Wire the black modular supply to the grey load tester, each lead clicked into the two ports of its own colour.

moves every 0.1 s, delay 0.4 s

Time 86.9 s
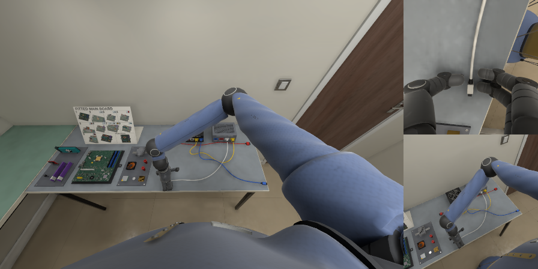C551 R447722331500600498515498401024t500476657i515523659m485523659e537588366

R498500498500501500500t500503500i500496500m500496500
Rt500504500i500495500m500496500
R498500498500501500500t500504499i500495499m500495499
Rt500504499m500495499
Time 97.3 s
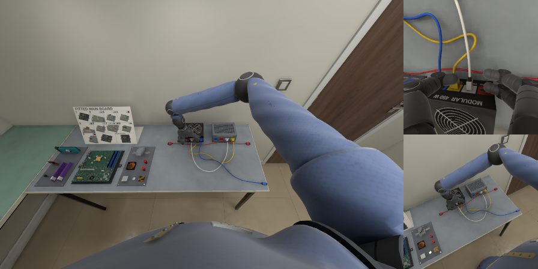C551 R480709402523597506403523511049t500464660i515533660m485538659e550572370

R479494502497468505500e504496501
R478496504497465505500e502498501
R477497505496464504500
R477497505496464504500
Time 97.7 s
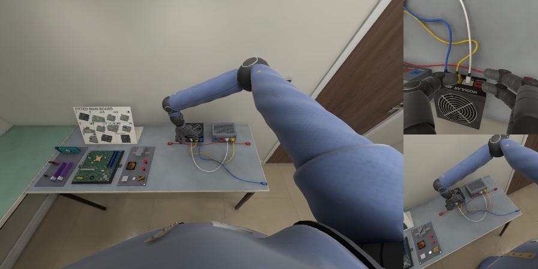C551 R476698399519598509403520488046t500465659i515533660m485533660e551559372

R477498505495464503500
R476497506495464503500
R475497506495464502500e480492498
R477498506495465502500e475491498
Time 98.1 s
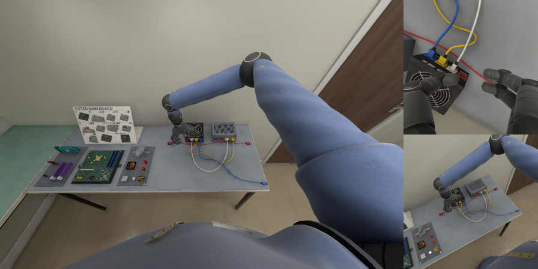C551 R467697400509599511417513446046t500465659i515533660m485533660e551557372

R477502506495467501500
R479507505496471500500
R481516503497479500500e473518495
R485524503499486500500e479533496
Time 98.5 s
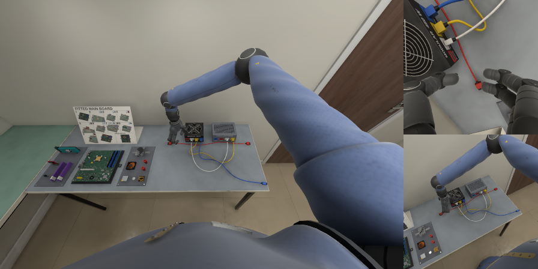C551 R456697403500600504461504408046t500465659i515533660m485533660e543553372

R490531502499493500500e485542495
R492529502e487536494
R495524500501500500500
R496515499
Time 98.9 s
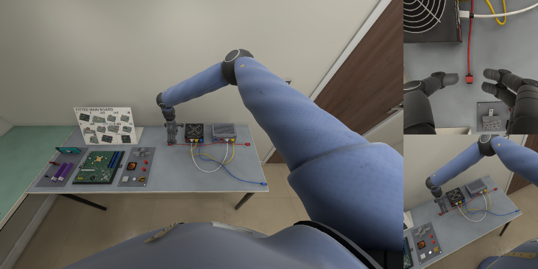C551 R449701405500600498495498400046t500465659i515533660m485533660e534555370

R498506498
hold
hold
hold
